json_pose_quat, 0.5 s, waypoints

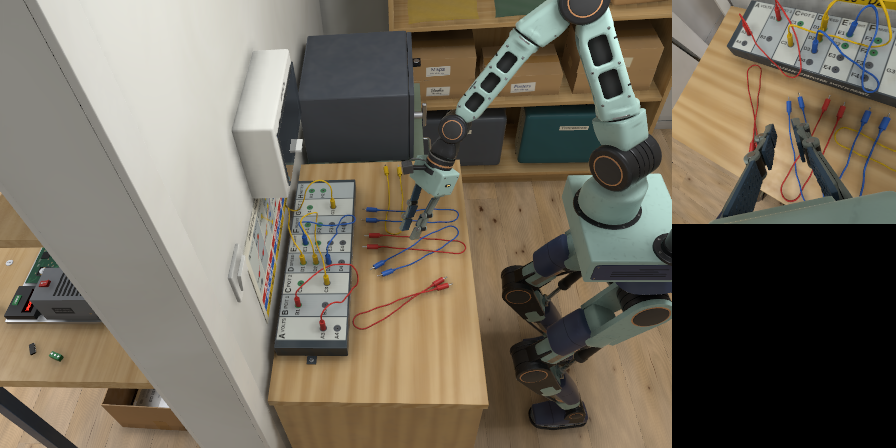R 486 17 907, 35 31 -88, 61 -79 -3, 28. Base. Camera 506 942 2005, 12 -65 -75, -99 -7 -10
{"arm": {"position": [0.486, 0.017, 0.907], "rotation": [0.093, -0.919, -0.312, -0.221], "gripper": 0.028}, "base": [0.000, 0.000, 0.000]}

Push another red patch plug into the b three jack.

{"arm": {"position": [0.410, 0.081, 0.867], "rotation": [0.065, -0.945, -0.270, -0.171]}}
